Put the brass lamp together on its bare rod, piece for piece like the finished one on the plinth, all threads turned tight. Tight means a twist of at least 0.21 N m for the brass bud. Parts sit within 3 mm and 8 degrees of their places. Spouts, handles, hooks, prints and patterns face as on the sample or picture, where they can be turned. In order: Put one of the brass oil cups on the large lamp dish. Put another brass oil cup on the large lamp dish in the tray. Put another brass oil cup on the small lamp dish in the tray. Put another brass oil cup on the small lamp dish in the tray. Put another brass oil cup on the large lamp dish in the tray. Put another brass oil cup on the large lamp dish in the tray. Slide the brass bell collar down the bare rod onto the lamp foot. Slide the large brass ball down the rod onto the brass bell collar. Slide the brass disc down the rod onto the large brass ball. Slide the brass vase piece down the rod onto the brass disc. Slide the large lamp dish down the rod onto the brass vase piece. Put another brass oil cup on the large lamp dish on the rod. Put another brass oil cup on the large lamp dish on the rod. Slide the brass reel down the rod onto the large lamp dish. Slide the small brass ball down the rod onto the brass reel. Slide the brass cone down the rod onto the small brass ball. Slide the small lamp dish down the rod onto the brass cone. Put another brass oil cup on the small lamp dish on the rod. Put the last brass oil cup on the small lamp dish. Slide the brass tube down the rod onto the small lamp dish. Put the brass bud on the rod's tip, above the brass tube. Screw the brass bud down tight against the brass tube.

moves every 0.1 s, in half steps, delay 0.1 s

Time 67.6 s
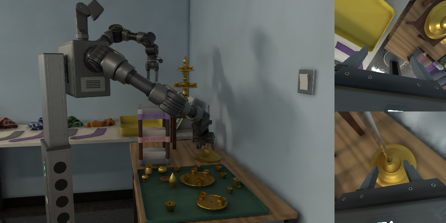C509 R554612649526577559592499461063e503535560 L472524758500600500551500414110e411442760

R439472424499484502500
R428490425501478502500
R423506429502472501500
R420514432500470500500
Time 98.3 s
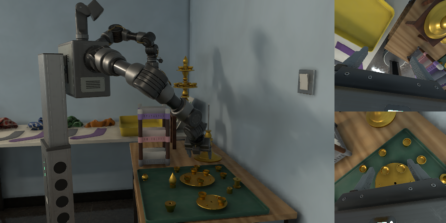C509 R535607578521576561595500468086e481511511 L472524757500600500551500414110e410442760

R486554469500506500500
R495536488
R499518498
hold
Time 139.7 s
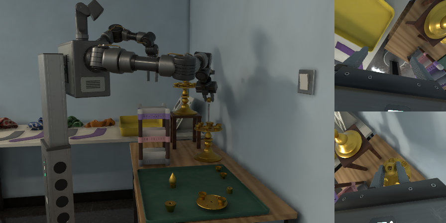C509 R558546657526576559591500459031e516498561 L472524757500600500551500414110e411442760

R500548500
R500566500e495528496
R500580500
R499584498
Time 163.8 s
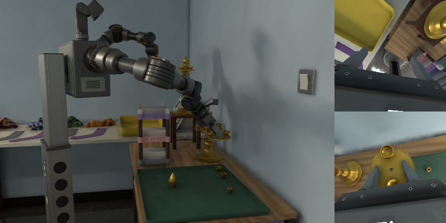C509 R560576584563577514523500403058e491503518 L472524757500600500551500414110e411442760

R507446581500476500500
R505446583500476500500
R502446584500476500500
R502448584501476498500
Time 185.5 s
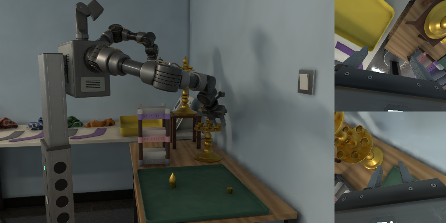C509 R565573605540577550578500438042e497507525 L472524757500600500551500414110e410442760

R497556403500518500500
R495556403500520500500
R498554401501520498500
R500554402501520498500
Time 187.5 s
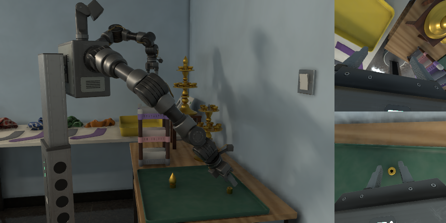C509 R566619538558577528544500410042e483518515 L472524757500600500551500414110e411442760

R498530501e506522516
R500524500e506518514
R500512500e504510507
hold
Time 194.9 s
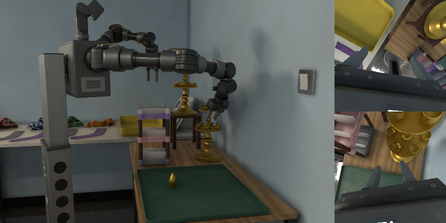C509 R553568621471583548585499552049e517492564 L472524758500600500551500414110e411442760

R464552416484466489500
R460548417483468487500
R456542416484468483500
R455538414486468483500
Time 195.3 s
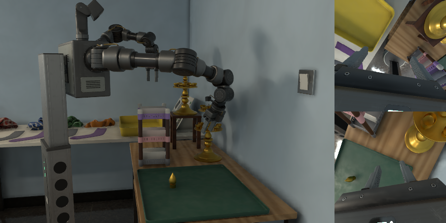C509 R546580603469590531570500571049e515493557 L472524757500600500551500414110e411442760

R453536413486468483500
R452536415487470481500
R449534418489470480500
R445534419491468481500
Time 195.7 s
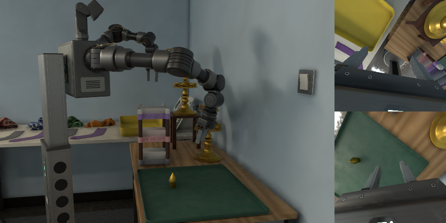C509 R536588585476596515551500586049e509493542 L472524757500600500551500414110e411442760

R438534419491468481500
R433532422493468481500
R427530428495468482500
R419532434494470484500
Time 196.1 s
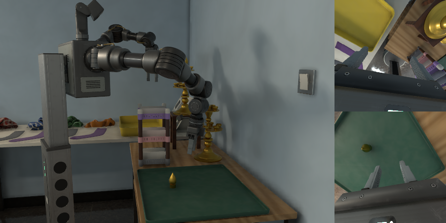C509 R521596566489599504527499596049e496494522 L472524757500600500551500414110e411442760

R420540441496472486500
R427548449500474487500
R451548467500482492500
R474542484499492496500
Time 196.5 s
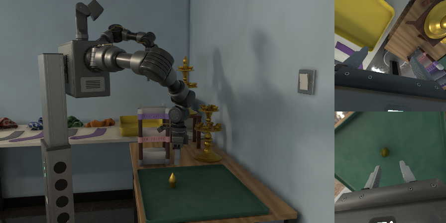C509 R505605554499600500507500600049e486496512 L472524757500600500551500414110e411442760

R493526496
R498510499
hold
hold
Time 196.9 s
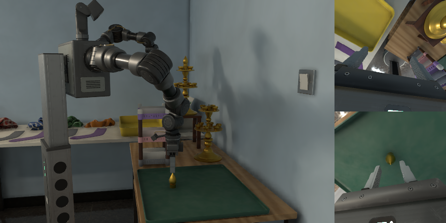C509 R503610553500600500505500600049e486497512 L472524758500600500551500414110e410442760

hold
hold
R504518501
R504540499
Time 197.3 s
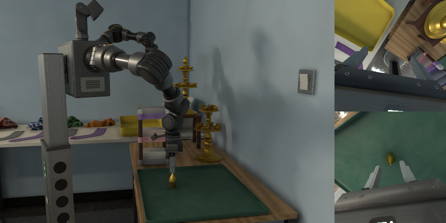C509 R503610553500600500505500600049e486497512 L472524757500600500551500414110e411442760

R502552499500498500500
R500552500
R498546499
R498534499
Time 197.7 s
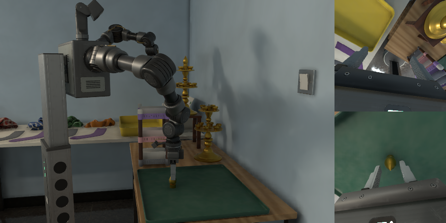C509 R504620553500600500504500600049e490501517 L472524757500600500551500414110e410442760

R500518500
hold
hold
R500498500500500500460
R500498500500500500460
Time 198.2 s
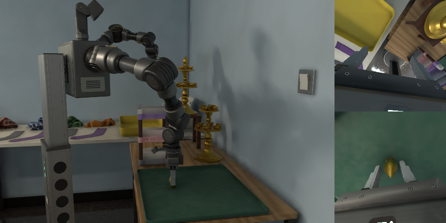C509 R504624553500600500505500600049e491504519 L472524757500600500551500414110e411442760

R500500500500500500460
R500500500500500500460
R500500500500500500467
hold
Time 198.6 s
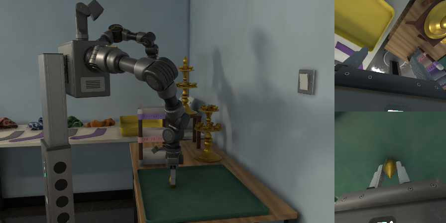C509 R504624553500600500505500600032e491504519 L472524757500600500551500414110e411442760

R500496500
R505478504500498500500
R514454510500494500500
R533440529500484500500
R555438546499474502500
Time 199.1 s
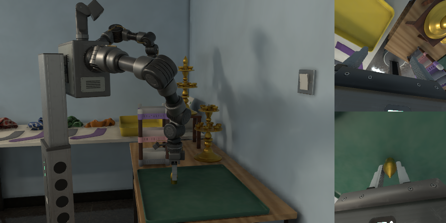C509 R506618554500600500501500600032e491502517 L472524757500600500551500414110e411442760

R572450559499468502500
R579464563499466502500
R581476564499464502500e555494568
R581482564499462502500
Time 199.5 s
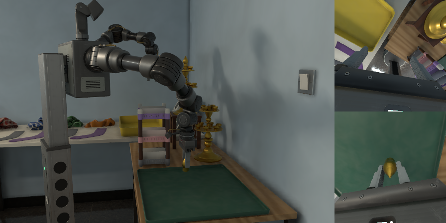C509 R521609566499600500478500597032e497499524 L472524757500600500551500414110e410442760

R578482561500464500500
R575478562500464500500
R571472563501464498500
R569466564501464496500
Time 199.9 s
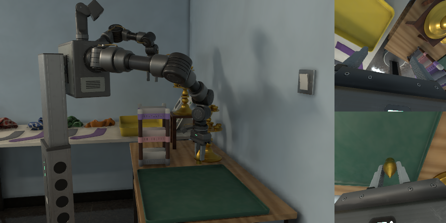C509 R540604581498600500449499586032e509498543 L472524757500600500551500414110e410442760

R565458561501464496500
R559450561501464496500
R553442562504464495500
R547436560506464493500e516460544 Le500500500
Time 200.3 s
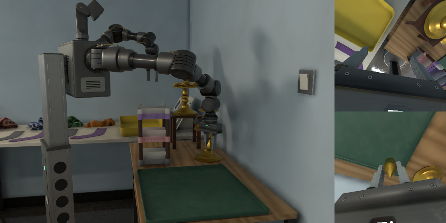C509 R551595593500600500430500572032e514495554 L472524757500600500551500414110e410442760

R541426558508464494500
R537418559509464492500
R530414559508466494500
R525410562510466495500
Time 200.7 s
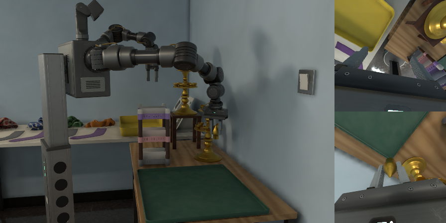C509 R560580605504600507414500551032e516486561 L472524757500600500551500414110e410442760

R521410564509466497500
R516414567507466498500
R509418574502464499500
R502422578500464500500
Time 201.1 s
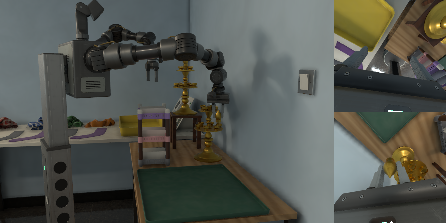C509 R564559621503599514403500524032e517474572 L472524757500600500551500414110e410442760

R495428582498464499500
R488436582494464500500
R481444586489464501500
R476452587485468500500
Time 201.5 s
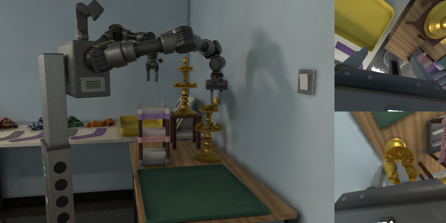C509 R563547637500599511400500501032e516467586 L472524757500600500551500414110e410442760

R477464585486470498500
R478476575488472497500
R484496554490478497500
R491512531494488498500
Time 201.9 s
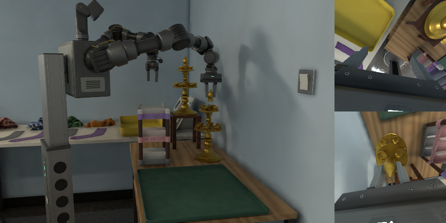C509 R558540655500600501403500478032e510462614 L472524758500600500551500414110e410442760

R497514512
R500504500500498500500
R501500498
hold
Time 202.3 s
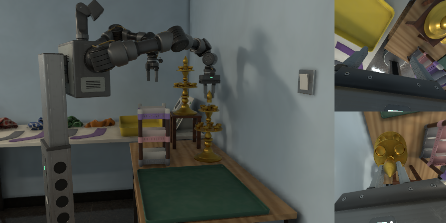C509 R558542656500600500403500475032e509464616 L472524757500600500551500414110e410442760

hold
R497506503
R495514503
R498520501
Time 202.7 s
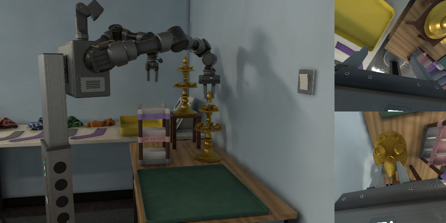C509 R557544657500600500403500475032e510464616 L472524758500600500551500414110e410442760

R499518502
R500510500
R498502499
hold
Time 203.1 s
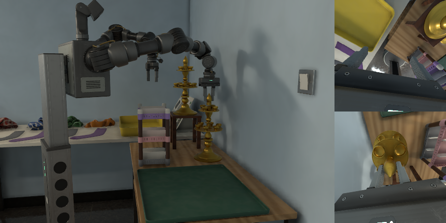C509 R557546657500600500403500475032e510466617 L472524758500600500551500414110e410442760

hold
R498500499500544500500
R498500499500590500500e502510501
R496500499500610500500e501500496
R496500499500612500500
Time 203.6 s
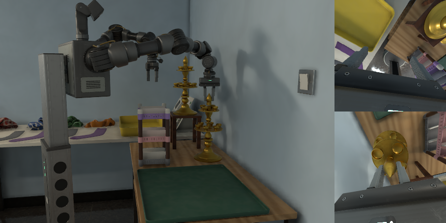C509 R557546657500600500400500506032e510467617 L472524758500600500551500414110e410442760

R496502499500610500500e501502498
R494502500500610500500
R494502500500612500500e501500496
R494502500502612501500e502494494
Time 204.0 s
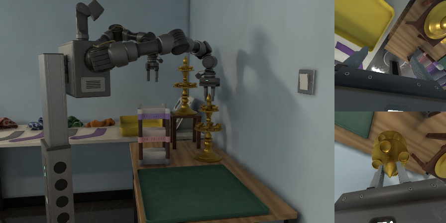C509 R558546657500600500435500576032e510468617 L472524757500600500551500414110e411442760

R494502500500610500500
R493502502500610500500e501502498
R493502502502610501500e502496494
R493502504502610501500e501496496
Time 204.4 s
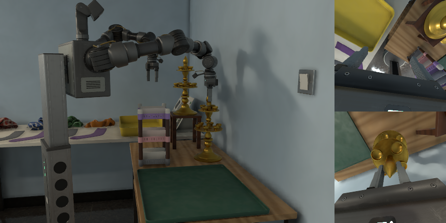C509 R558546656501600500510500599032e510467617 L472524757500600500551500414110e411442760

R493502504502610501500e502504499
R493502504502610501500e502504499
R494502505502612501500e501500496
R494502507502610501500e501500496
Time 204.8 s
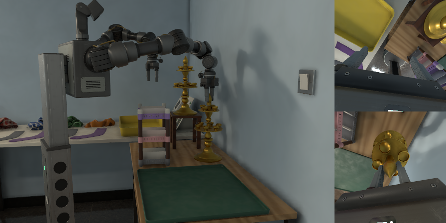C509 R558546656500600499585500553032e510467617 L472524757500600500551500414110e411442760

R494502507502610501500e502500494
R496502507502610501500e501500496
R496502507502608499500e503502497
R498502508502608499500e503504497
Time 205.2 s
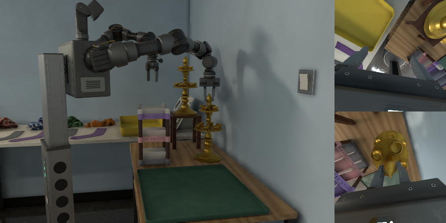C509 R557546656500600499599500485032e510467617 L472524757500600500551500414110e411442760

R498502506501610498500e501500496
R498502506501612498500e501498498
R498502506501610498500e501498496
R500502506501610498500
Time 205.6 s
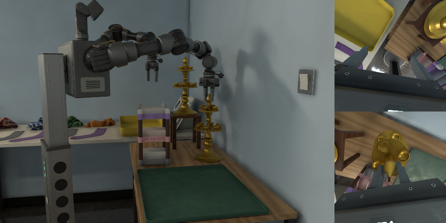C509 R557546656500600500549500413032e510467616 L472524757500600500551500414110e410442760

R501502504500610500500
R501502504500604500500e501514502
R501502504500566500500
R501502502500524500500
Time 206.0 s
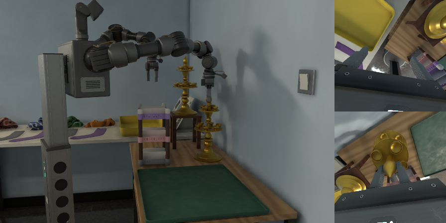C509 R557546657500600500477500403032e511470617 L472524757500600500551500414110e410442760

hold
hold
R499502502500500500510
hold
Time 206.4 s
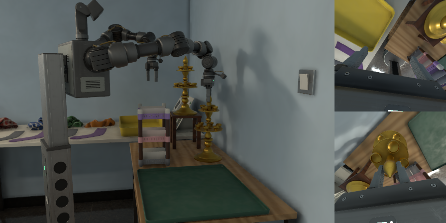C509 R557546657500600500473500404032e511470617 L472524757500600500551500414110e410442760

hold
hold
R500500500500492500500
R500500500500456500500
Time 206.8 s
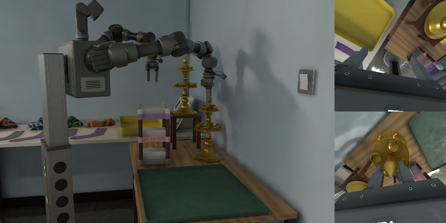C509 R557547657500600500473500404042e511470617 L472524758500600500551500414110e410442760

R500498500501414498500
R500498500501392498500
R501500498500388500500e495474496
R501500498500388500500
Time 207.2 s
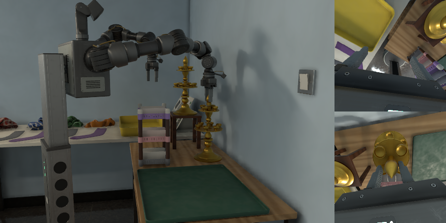C509 R557547657500600500534500406042e511468616 L472524757500600500551500414110e410442760

R498500499500390500500
R500498500500390500500e498492501
R500500500500390500500e501504504
R500500500500390500500e501506502
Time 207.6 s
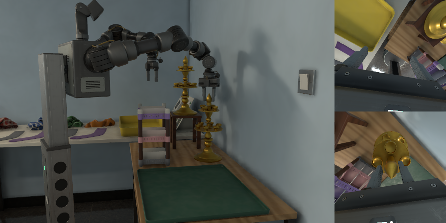C509 R557547657500600500592500461042e510463616 L472524757500600500551500414110e410442760

R500500500500390500500
R500500500500390500500e499502502
R498498499501390498500
R498500499501390498500e502502499
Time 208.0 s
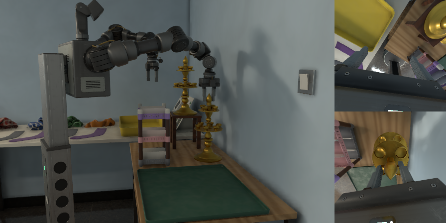C509 R557547657500600500592500540042e510464616 L472524757500600500551500414110e411442760

R500500500500390500500
R500500500500390500500e500504506
R500500500500390500500e500502500
R500500500500390500500e501502498
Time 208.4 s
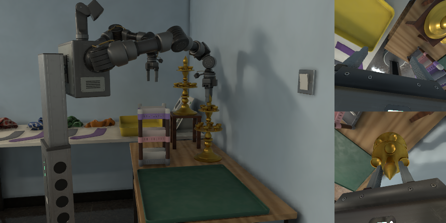C509 R557547657500600500535500594042e509464616 L472524757500600500551500414110e410442760

R500500500500388500500e498496499
R500500500501390498500e501498498
R498500499501388498500e502502499
R501498498500390500500e500500500
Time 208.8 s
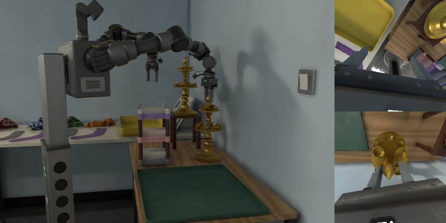C509 R557547657500600500447500585042e510464616 L472524757500600500551500414110e410442760

R500500500500388500500e499500502
R500500500500388500500e500502500
R500500500500390500500e500500500
R500498500500388500500e500500500
